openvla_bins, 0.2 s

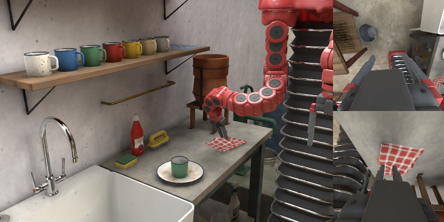R 311 138 1679, 37 74 56, -67 -21 71, 22. L 442 93 848, 3 95 31, -80 -17 58, 80. Camera 735, -2 -95 -31

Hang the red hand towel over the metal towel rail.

137 127 136 130 135 129 71 128 128 128 128 128 128 255
